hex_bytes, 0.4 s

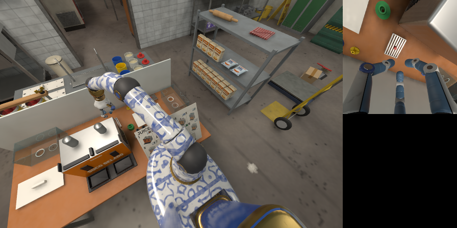R -446 703 462, -13 99 -10, -83 -16 -53, 27, tips 0 -22 146, 18 11 146, -18 11 147. Base. Camera 878, 0 84 55, 100 0 0

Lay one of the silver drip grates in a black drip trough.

7CB752B397DF80D75ED00800800800800800800800800800800800800
